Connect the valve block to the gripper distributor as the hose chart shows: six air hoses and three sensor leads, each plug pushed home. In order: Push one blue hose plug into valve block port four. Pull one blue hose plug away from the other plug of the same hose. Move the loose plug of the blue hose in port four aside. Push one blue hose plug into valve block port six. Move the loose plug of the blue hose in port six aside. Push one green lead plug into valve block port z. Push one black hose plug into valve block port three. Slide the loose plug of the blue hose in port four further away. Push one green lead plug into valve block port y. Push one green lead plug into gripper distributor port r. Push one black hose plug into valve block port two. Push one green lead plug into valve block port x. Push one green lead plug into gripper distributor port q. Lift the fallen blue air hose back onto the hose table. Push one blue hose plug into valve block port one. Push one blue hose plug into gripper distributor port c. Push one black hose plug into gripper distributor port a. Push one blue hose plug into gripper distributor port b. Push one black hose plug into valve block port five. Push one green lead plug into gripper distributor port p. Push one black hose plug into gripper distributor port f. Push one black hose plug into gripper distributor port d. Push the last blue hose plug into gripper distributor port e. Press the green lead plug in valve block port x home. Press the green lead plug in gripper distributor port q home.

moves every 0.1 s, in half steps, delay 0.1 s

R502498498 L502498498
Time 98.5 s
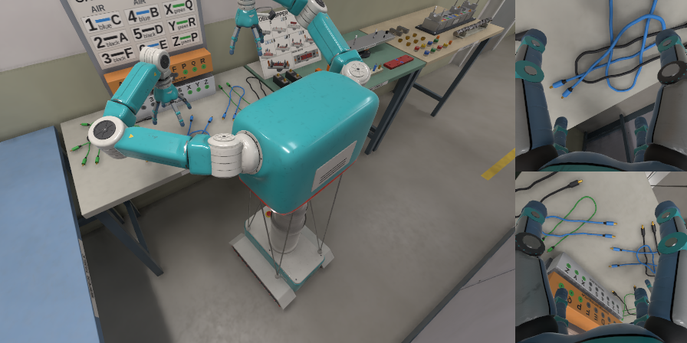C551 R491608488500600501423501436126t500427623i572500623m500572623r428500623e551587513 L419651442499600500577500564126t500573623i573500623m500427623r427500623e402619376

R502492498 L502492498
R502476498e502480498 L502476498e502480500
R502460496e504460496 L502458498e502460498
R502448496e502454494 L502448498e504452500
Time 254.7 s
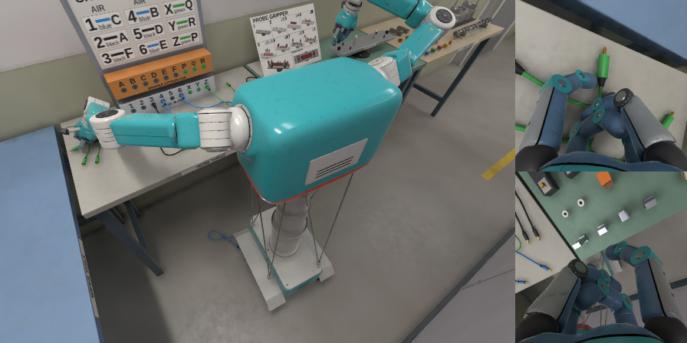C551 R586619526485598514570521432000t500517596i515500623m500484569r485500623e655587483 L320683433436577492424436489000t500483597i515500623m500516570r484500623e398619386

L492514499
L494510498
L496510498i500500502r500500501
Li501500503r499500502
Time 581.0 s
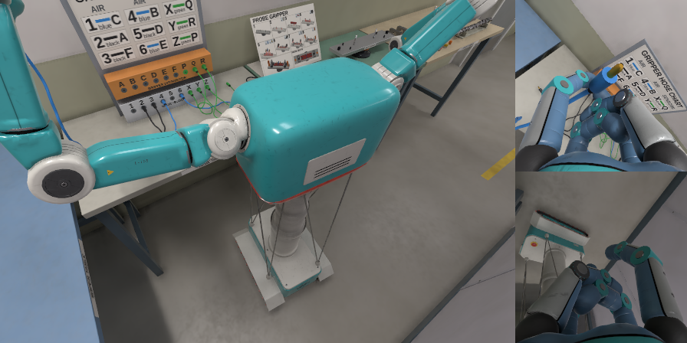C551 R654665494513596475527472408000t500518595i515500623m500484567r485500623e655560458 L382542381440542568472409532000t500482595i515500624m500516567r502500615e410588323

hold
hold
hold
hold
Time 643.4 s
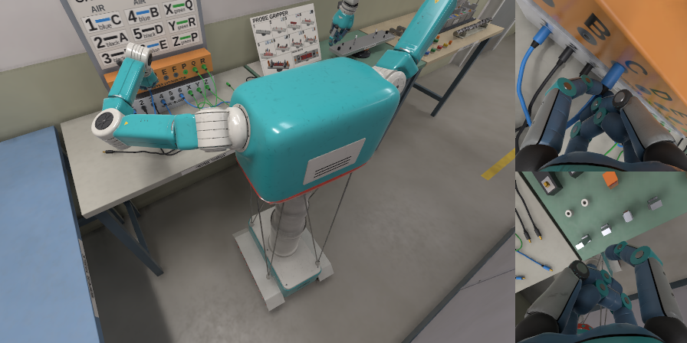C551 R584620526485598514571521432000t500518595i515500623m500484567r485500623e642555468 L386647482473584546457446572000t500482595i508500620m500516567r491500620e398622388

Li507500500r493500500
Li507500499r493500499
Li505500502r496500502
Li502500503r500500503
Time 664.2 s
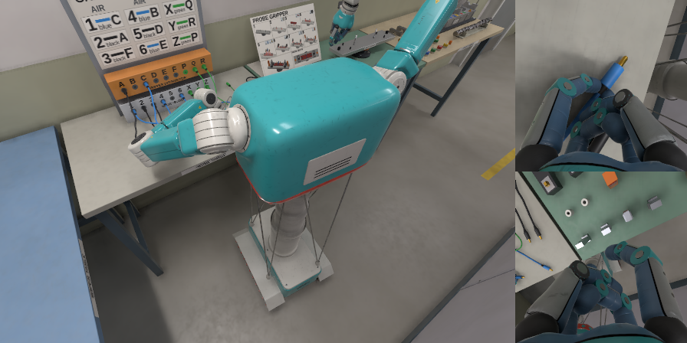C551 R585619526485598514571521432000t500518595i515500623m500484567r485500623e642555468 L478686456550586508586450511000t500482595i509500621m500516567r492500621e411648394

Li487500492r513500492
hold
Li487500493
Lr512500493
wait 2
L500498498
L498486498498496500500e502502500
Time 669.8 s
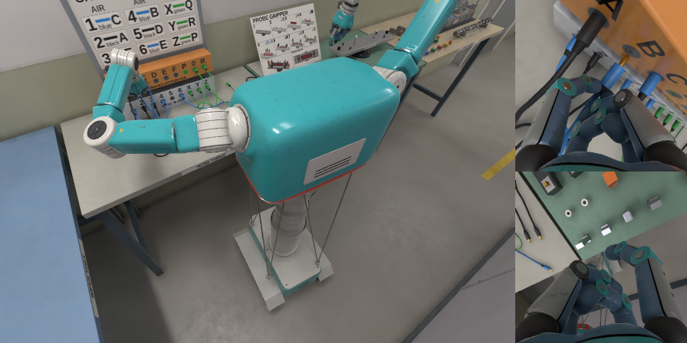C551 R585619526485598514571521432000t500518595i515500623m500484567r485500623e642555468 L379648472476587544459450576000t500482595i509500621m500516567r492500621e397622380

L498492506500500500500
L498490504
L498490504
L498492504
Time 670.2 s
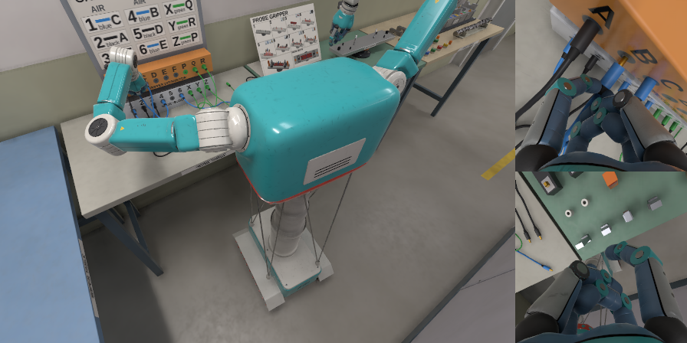C551 R585619526485598514571521432000t500518595i515500623m500484567r485500623e642555468 L378647473477587544459451576000t500482595i509500621m500516567r492500621e397621382

L498494504
L498496502
hold
hold
L497496508
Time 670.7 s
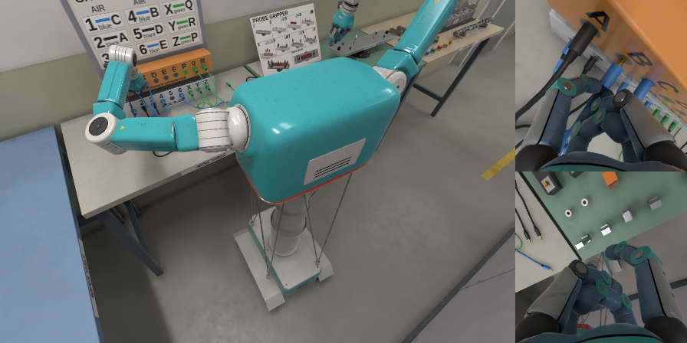C551 R585619526485598514571521432000t500518595i515500623m500484567r485500623e642555468 L378647474477587543459451577000t500482595i509500621m500516567r492500621e397621382

L493496515
L491496517
L491496517
L489496517
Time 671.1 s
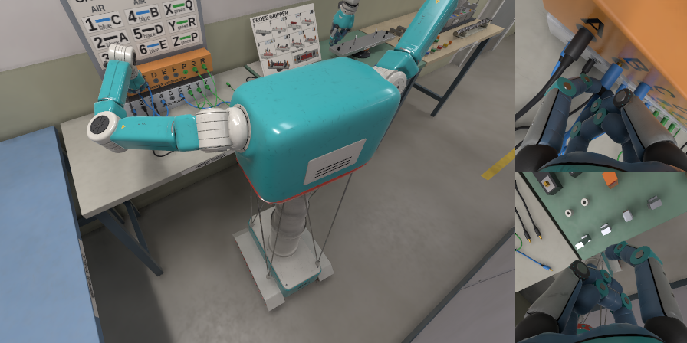C551 R585619526485598514571521432000t500518595i515500623m500484567r485500623e642555468 L377647475477587543458451577000t500482595i509500621m500516567r492500621e397621384

L489498517
hold
hold
L498498506
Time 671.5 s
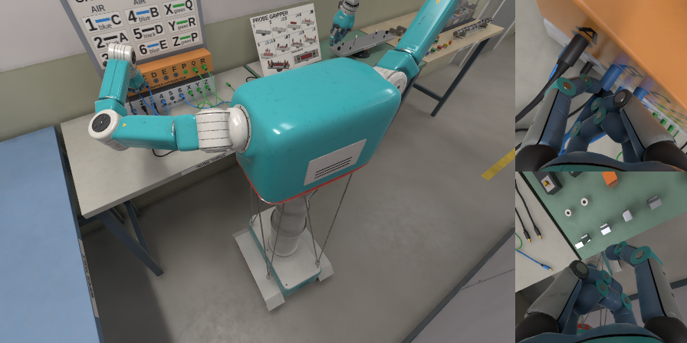C551 R585619526485598514571521432000t500518595i515500623m500484567r485500623e642555468 L377647476477587543458451577000t500482595i509500621m500516567r492500621e397621386

L502498500
L504498496
L503498492
hold
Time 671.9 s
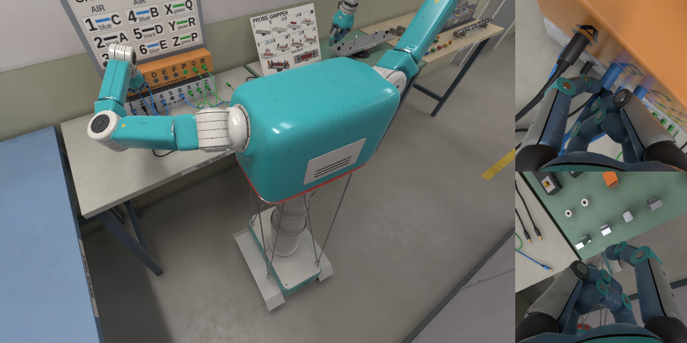C551 R584620526485598514571521432000t500518595i515500623m500484567r485500623e642555468 L377647476477587544458450576000t500482595i509500621m500516567r492500621e397621384

L504498494
hold
hold
Li501500498r499500498
Li507500500r493500500
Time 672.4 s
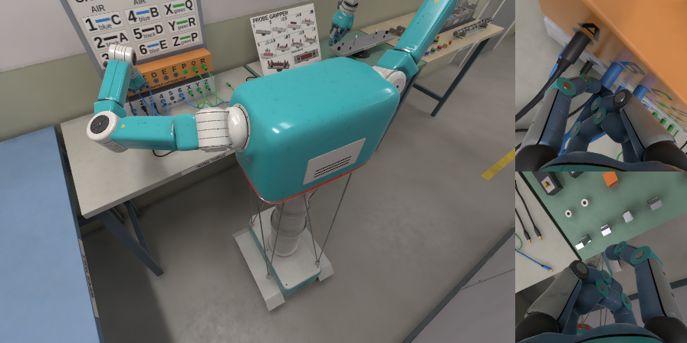C551 R584620526485598514571521432000t500518595i515500623m500484567r485500623e642555468 L377647476477587544459450576000t500482595i509500621m500516567r492500621e397621384

Lr493500500
Li507500499r493500499
Li504500501r495500501
Li500500502r498500502
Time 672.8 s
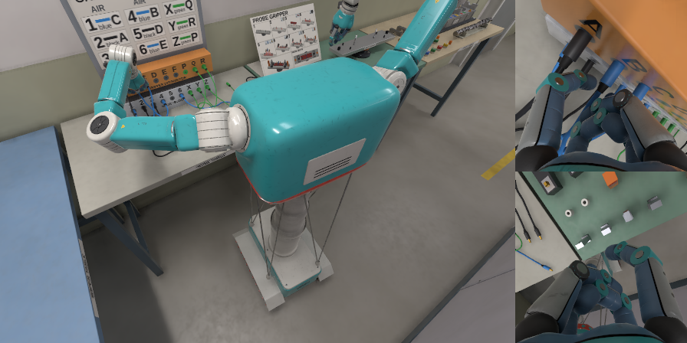C551 R585620526485598514571521432000t500518595i515500623m500484567r485500623e642555468 L377647475477587544459450576000t500482595i516500620m500516567r486500619e397621384

Li498500502r501500502
Li498500501r501500502
hold
hold
Li499500501
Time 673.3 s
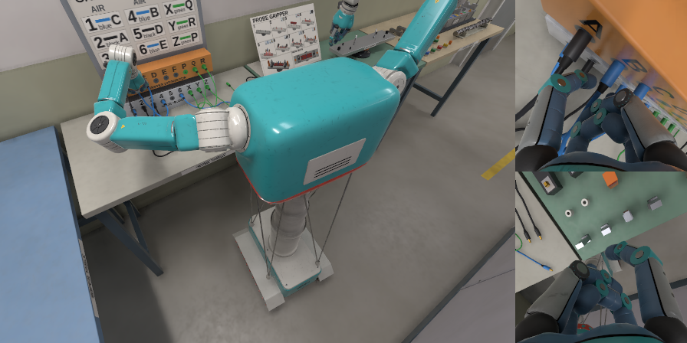C551 R585620526485598514571521432000t500518595i515500623m500484567r485500623e642555468 L377647475477587544459450576000t500482595i516500622m500516567r485500623e397621384

R502496498
R506496496500498500500
R510496495502496500500e505498492
R515496493502496498500e507496487
R517494489502494498500e511498485
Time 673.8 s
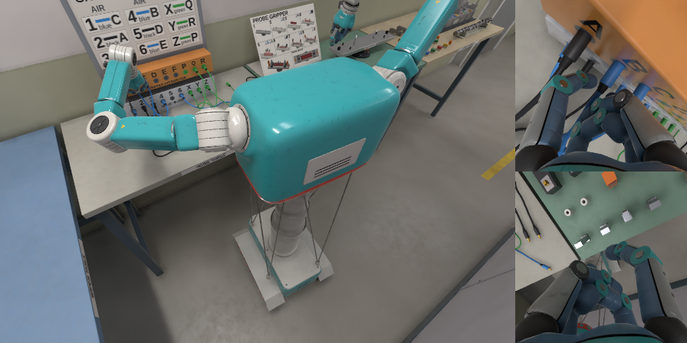C551 R586619526485598515572521434000t500518595i515500623m500484567r485500623e644554466 L377647475477587544459450576000t500482595i515500623m500516567r485500623e397621384

R521496486504492498500e517500483
R525496486504490500500e518500479
R525496482502490500500e520502476
R524500478502488500500e522506476
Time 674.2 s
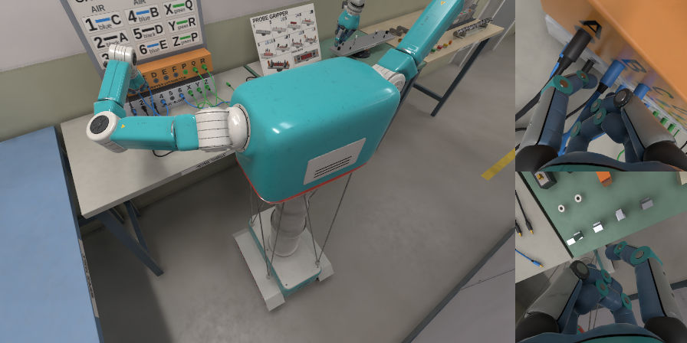C551 R590619523485598516576522439000t500518595i515500623m500484567r485500623e648555462 L377647475477587544459450576000t500482595i515500623m500516566r485500623e397621384

R524502478502486500500e524508476
R524504476502484500500e524510478
R520506472500484500500e524512478
R516508471500482502500e525514480
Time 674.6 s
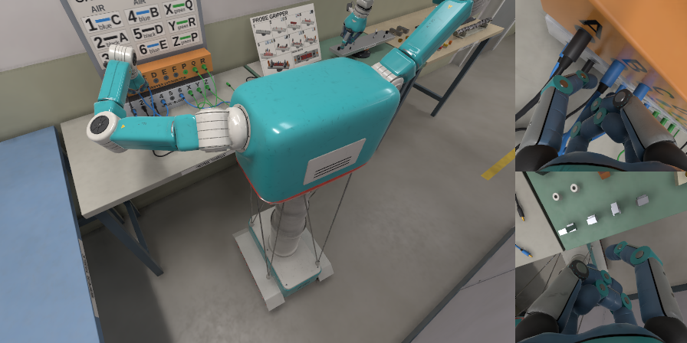C551 R595620518483597515583523449000t500518595i515500623m500484566r485500623e653557456 L377647475477587544459450576000t500482595i515500623m500516567r485500623e397621384

R512512471500480504500e525518482
R506514469500480504500e525522484
R502514468498480504500e523524488
R498512470498480504500e521522490
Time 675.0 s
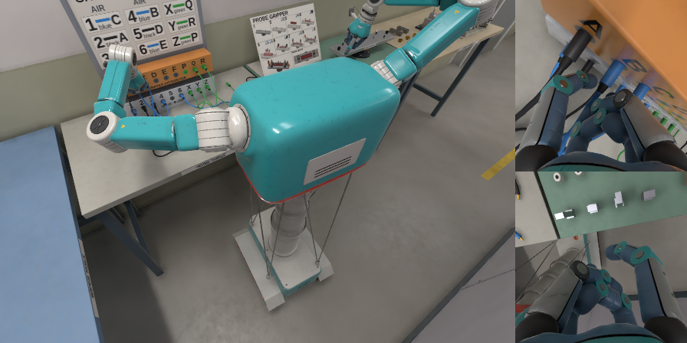C551 R596623511478597513589525462000t500518595i515500623m500484567r485500623e659561453 L377647475477587544459451576000t500482595i515500623m500516567r485500623e397621384

R496514470498480506500e519522492
R494514470498480506500e518522495
R492510475498480504500e514520499
R490510477500482504500e510518501
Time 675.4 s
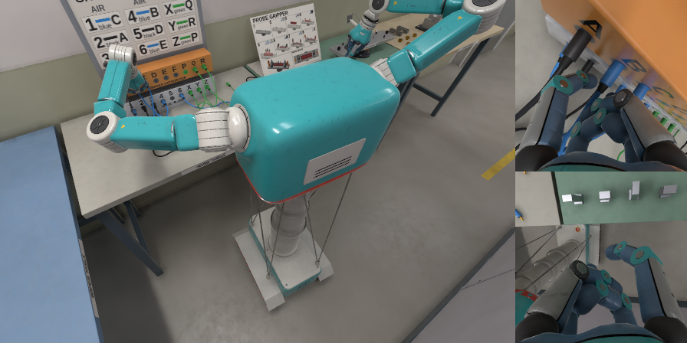C551 R595626506473596508592528474000t500518595i515500623m500484567r485500623e662565451 L377647475477587544459450576000t500482595i515500623m500516567r485500623e397621384

R490508479500484504500e508516501
R493506483500488502500e506512502
R495504486498490502500e504508502
R495500490e504506502
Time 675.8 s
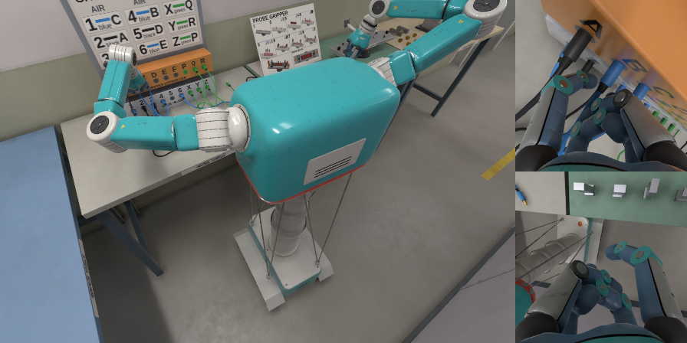C551 R593629501470595505594530486000t500518595i515500623m500484567r485500623e664569452 L377647475477587544459450576000t500482595i515500623m500516567r485500623e397621384

R498500494500496502500
hold
R500498498500500500500
hold
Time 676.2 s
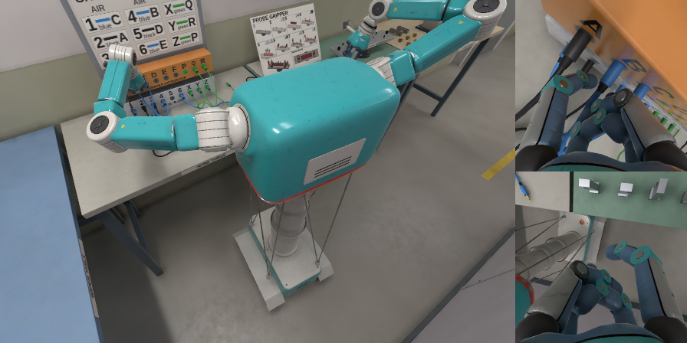C551 R592629500469595504594531489000t500518595i515500623m500484567r485500623e664569452 L377647475477587544459450576000t500482595i515500623m500516566r485500623e397621383

hold
L504486494
L509474485
L519468466498500500500
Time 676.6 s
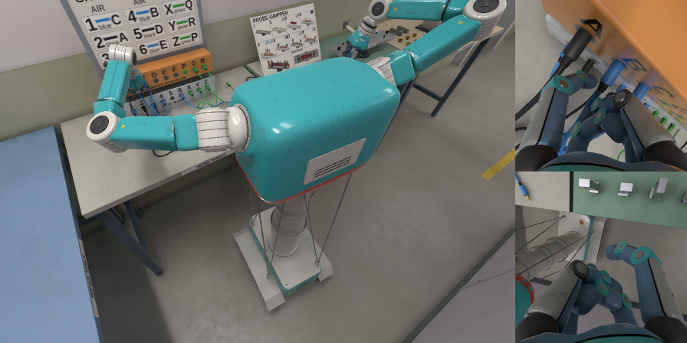C551 R592629500469595504594531489000t500518595i515500623m500484566r485500623e664569452 L378646475477587544459451576000t500482595i515500623m500516567r485500623e397620383

L530476448496500498500
L539498433494500496500e494500444
L544518426492498495500
L538522441492500495500
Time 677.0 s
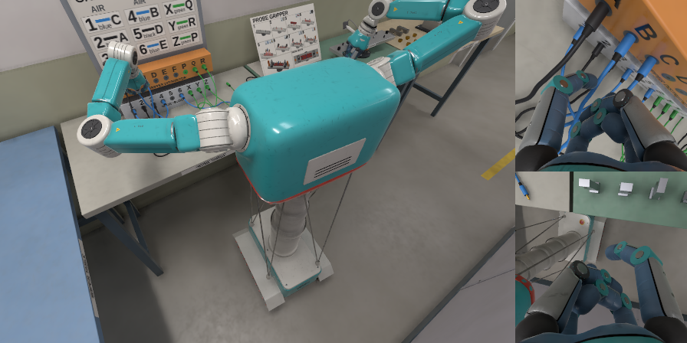C551 R592629500469595503594531488000t500518595i515500623m500484567r485500623e664569452 L385643463478589541458454578000t500482595i515500623m500516567r485500623e395619371

L525516460494500496500
L512508479
hold
L502498500
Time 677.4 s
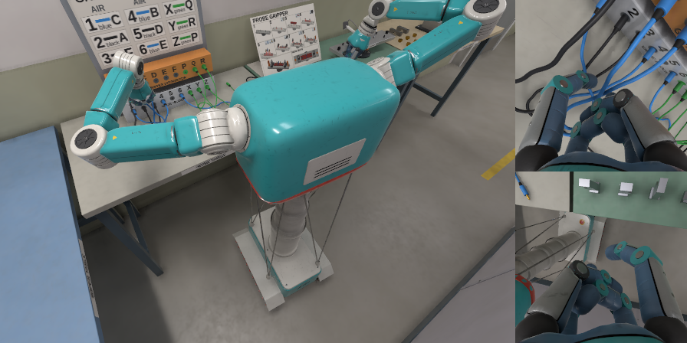C551 R592629500469595503594531489000t500518595i515500623m500484567r485500623e664569452 L390646455479590537457457579000t500482595i515500623m500516567r485500623e395618367

hold
L500498500
B500500506
B500500516
